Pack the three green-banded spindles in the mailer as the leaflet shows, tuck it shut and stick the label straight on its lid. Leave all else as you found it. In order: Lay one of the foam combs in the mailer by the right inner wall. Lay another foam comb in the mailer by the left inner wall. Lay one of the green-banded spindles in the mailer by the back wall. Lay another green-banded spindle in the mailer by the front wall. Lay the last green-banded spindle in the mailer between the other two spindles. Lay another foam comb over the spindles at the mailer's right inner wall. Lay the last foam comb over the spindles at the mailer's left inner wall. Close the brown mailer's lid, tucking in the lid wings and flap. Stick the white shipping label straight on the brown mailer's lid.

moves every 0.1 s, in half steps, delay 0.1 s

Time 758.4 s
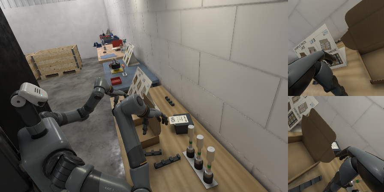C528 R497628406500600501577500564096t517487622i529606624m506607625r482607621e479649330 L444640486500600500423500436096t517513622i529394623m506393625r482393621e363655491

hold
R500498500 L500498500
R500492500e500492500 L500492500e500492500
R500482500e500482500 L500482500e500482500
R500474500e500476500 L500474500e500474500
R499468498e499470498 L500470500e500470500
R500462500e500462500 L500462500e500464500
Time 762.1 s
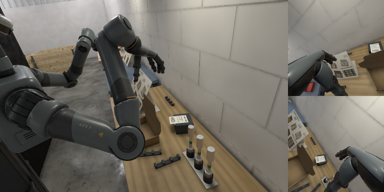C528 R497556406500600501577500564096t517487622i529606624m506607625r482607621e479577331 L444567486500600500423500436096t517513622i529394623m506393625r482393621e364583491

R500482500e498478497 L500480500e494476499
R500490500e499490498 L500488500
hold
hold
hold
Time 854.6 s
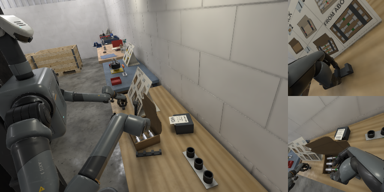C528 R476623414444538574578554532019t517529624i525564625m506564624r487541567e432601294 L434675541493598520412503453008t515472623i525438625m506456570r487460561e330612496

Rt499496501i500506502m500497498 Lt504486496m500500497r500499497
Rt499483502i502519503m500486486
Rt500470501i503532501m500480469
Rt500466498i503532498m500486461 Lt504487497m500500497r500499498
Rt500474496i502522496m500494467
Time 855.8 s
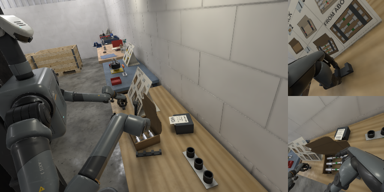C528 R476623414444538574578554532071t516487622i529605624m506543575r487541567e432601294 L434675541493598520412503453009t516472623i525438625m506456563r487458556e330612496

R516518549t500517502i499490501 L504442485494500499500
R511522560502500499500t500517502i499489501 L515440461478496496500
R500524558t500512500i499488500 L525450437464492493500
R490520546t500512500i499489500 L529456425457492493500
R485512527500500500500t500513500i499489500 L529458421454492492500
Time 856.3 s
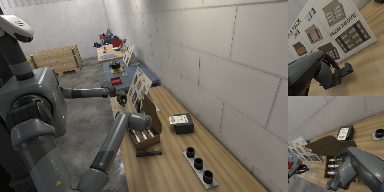C528 R478627424444537574578554532049t517503624i528594625m506543575r487541567e438607304 L436665535496600509413500451009t516472623i525438625m506456563r487458556e329609499

R489506512t500507500i499489500 L529460421451492492500
R495502503t500504500i499489500 L530462420451492492500
Ri499495500 L531464421451490492500
Ri499495500 L530466422451490492500
Rt500502500 L529466421453492491500e513518484
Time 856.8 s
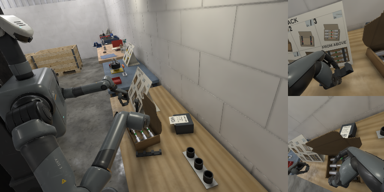C528 R475630430444537574578554532027t517516624i526576625m506543575r487541567e438610306 L445652509506592461417483447009t516472623i525438625m506456563r487458556e333612497

Rt500503500 L528466419453492491500
Rt500505499i499495499m500500499r500500499 L529466421453490491500
Rt500502500i500499500m500501500r500499500 L529466421451490492500
L529468418451492492500
Ri500502500 L529468418453492491500
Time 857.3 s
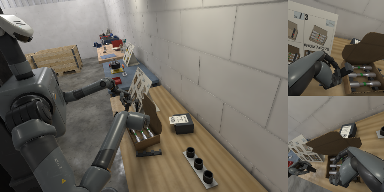C528 R475630430444537574578554532021t517520623i526571625m506544575r487540566e438610306 L454642486518564426419467451009t516472623i525438625m506456563r487458556e337619491

L529468418453492491500
Rr500501500 L528470419453490491500
L526470417454490492500
L526470420456492491500
L524474428461492492500
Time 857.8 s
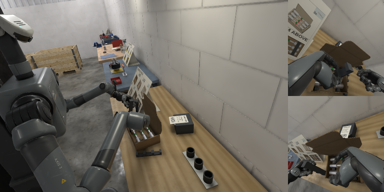C528 R475630430444537574578554532023t517519624i526573625m506544575r487540567e438610306 L463631462529524407419454463009t516472623i525438625m506456563r487458556e341627478

L520480443468494495500
L514486459478496496500
L508492473485496496500
L504494488492498498500
L499498496
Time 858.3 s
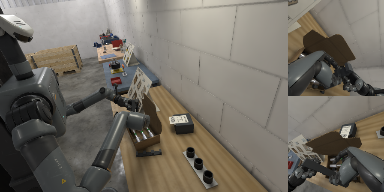C528 R475630430444537574578554532023t517519624i526573625m506544575r487541567e438610306 L468625448534498406418450471009t516472623i525438625m506456563r487458556e343631467

hold
hold
hold
R492508517502502496500
R483514536504504492500
R479516541504502492500
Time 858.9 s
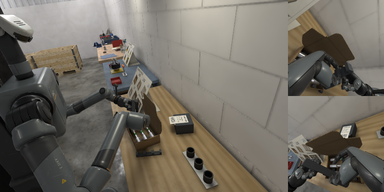C528 R475630431444537574579553532023t517519624i526573625m506544575r487541567e438611307 L468625447535495406418450472009t516472623i525438625m506456563r487458556e343632466

R478514536
R481512529502502499500
R487508521
R492504510
hold
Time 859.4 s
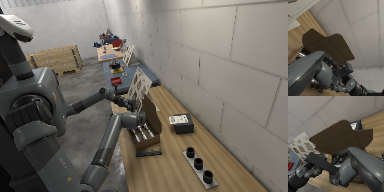C528 R470634440447538576581549532023t517519624i526573625m506544575r487541567e435617314 L468625447535495406418450472009t516472623i525438625m506456563r487458556e343632466

hold
Rt500504500i500498500
Rt500506500i499496500
Rt500506500
Rt500505500i500496500
Rt500505500i500496500
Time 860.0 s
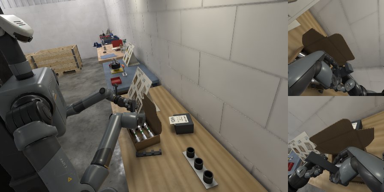C528 R469634441447538576581549532016t517524624i526570625m506544575r487541567e435617314 L468625447535495406418450472009t516472623i525438625m506456563r487458556e343632466

Rt500504500i500496500
Rt500499500i500496500
Ri499496500
Rt500502499i500499500
Rt501508499i500496499m500499499r500500499
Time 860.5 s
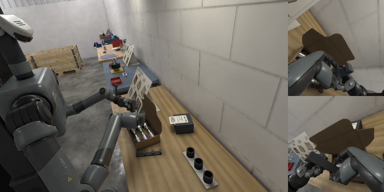C528 R469634441447538576581549532012t517526624i525565625m506544575r487541567e435617314 L468625447535495406418450472009t516472623i525438625m506456563r487458556e343632466

Rt501513497i499492497m500500497r500500497
Rt501515497i499488496
Rm500500497r500500497
Ri499488496m500500497r500500497 Lt503490498i499511497m500499500r500499500
Rm500500497r500500497 Lt501497499i499504499m500499500r500499500
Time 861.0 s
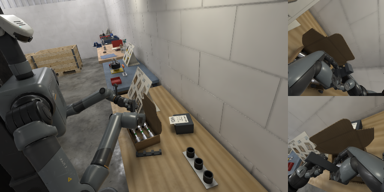C528 R469634441447538576581549532008t516529624i525564625m506544572r487541564e435617314 L468625447535495406418450472009t516472623i525438625m506456563r487458556e343632466

Rt502513496m500500497r500500497 Lt500501500i500499500m500501500r500501500
Lt500501500i500498500m500501500r500501500
Rm500500497r500500497 Lt500501500i500498500
Lt501502500i500498500
Lt501505500i501493500m500500502r500500502
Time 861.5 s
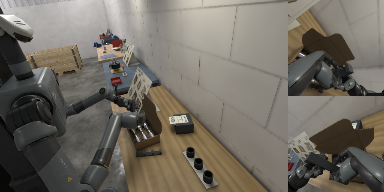C528 R469634441447538576581549532008t516530623i525564625m506544568r487541560e435617314 L468625447535495406418450472012t515474624i525436625m506456563r487458556e343632466

Rt503512497m500500497r500501498 Lt501509500i501491500m500500506r500501505
Lt501506500m500501507r500500506
Lt500502500m500501507r500501506
Lt500499500m500500506r500501505
Lm500499504r500501504
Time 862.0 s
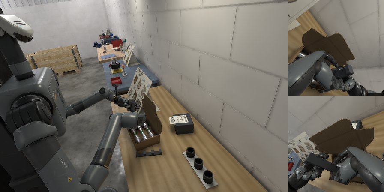C528 R469634441447538576581549532008t515530623i525564625m506544564r487542557e435617314 L468625447535495406418450472023t516482624i526427625m506457570r487459562e343632466

L498500504
L491502526
L483502547
L483502550
Rt505512497i499487496m500501499r500501500 L488502539
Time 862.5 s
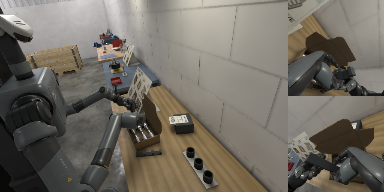C528 R469634440447537576581549532008t515530623i525564625m506544564r487542557e435617314 L467625451535495406418450472023t516481624i526427625m506456574r487460566e341631469

L493500522
hold
hold
hold
hold
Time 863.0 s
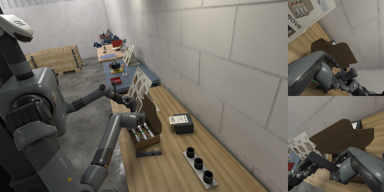C528 R469634440447538576581549532009t517530623i525564625m506545563r486543557e435617314 L464625458535495406418450472023t516481624i526427625m506456574r487460566e340630471

R495502496499490491500 L484508523496496498500
R492506491495478482500 L465516545492492496500
R488506486492470474500 L440534547483486489500
R487506484492464470500 L424546541474478483500e436496422
R490506485492462467500t502512497 L424548537474478483500e449494416
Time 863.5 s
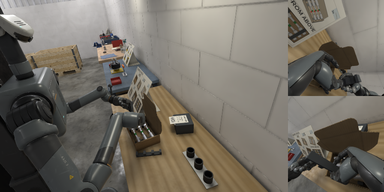C528 R467636438441549564581538545009t517530623i525564625m506545563r486543557e439613312 L455631466542484411418452470023t516481624i526427625m506456574r487460566e333629466

R493506486492462467500 L435540529478482486500e467492436
R497508488492460467500 L454530521483486489500e472490468
R498508489492460467500 L470522516488490493500e477490494
R500508493492462467500 L484512508e488494503
R503508493489462466500
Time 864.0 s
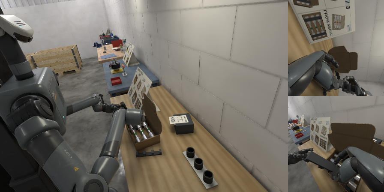C528 R466639434442572537568517571009t517530623i525564625m506545563r486543557e448604311 L442639473552466421418455465023t516481624i526427625m506456574r487460566e323627452

R504508492489462466500
R508508494492462467500
R511508495492460467500
R515508497492460467500
R516508499491462465500
